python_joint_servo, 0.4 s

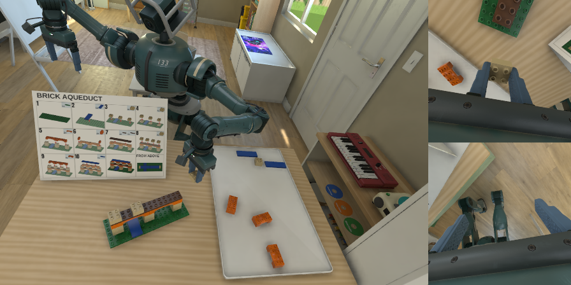R joints 148 47 -116 108 -49 98 -125, 359 -211 1074, 0 0 -100, 0 -100 0, 110. L joints 84 69 -66 93 -91 108 -3, 447 417 920, 0 -1 -100, -43 -90 1, 30. Torso joints 266. Base. Camera 923 599 1526, -72 -22 -66, -42 89 17
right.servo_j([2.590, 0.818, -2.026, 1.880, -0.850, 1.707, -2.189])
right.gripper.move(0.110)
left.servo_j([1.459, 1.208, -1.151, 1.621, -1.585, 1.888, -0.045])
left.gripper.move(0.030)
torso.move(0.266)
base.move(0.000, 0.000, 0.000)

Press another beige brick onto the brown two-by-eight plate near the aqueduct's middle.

right.servo_j([2.590, 0.819, -2.030, 1.884, -0.851, 1.702, -2.189])
left.servo_j([1.560, 0.866, -1.239, 1.234, -1.682, 1.871, -0.204])
left.gripper.move(0.000)
torso.move(0.268)
